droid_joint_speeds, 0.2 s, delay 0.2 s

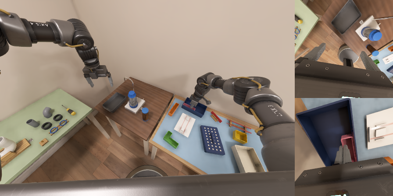R joints 79 31 -112 53 -62 9 -116, 608 -397 39, 0 1 -100, -78 63 1, 1. L joints 118 23 -128 83 -66 28 148, 600 261 310, 0 0 -100, 0 -100 0, 110. Torso joints 783. Base. Camera 128 -3 713, 66 -2 -75, -4 -100 0

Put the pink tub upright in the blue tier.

[0.00, 0.00, 0.00, 0.00, 0.00, 0.00, 0.00, 0.87, 0.00, 0.00, 0.00, 0.00, 0.00, 0.00, 0.00, 0.00, 0.000, 0.000, 0.000, 0.00]
